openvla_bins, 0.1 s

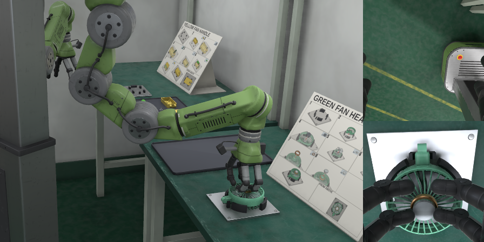R 168 189 1490, -10 94 33, -33 -34 88, 16, tips 19 -16 130, 18 16 130, -18 18 131, -18 -18 130. L -457 -165 2069, -5 94 35, 76 26 -59, 126, tips 18 74 147, 18 -74 147, -18 -74 147, -18 74 147. Base. Camera 745, 5 -94 -35

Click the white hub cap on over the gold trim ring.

127 130 129 128 128 128 32 128 128 128 128 128 128 128 127 128 128 128 128 128 128 128 128 128 128 255 128 128 128 128 128 128 128 128 128 128 128 128 128 128 128
